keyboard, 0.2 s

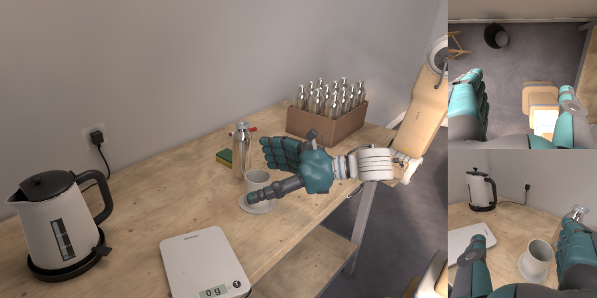R 101 457 694, -89 29 34, 32 -13 94, 156, tips 0 -96 181, 43 93 184, 14 93 184, -14 93 184, -43 93 184. L 454 563 -15, 0 100 0, -70 0 71, 156, tips 0 97 180, 43 -93 183, 14 -93 183, -14 -93 183, -43 -93 183. Camera 1513, -1 48 88, 100 2 0

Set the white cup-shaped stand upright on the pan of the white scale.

R> d25 f13 w5 k4 e6 l4
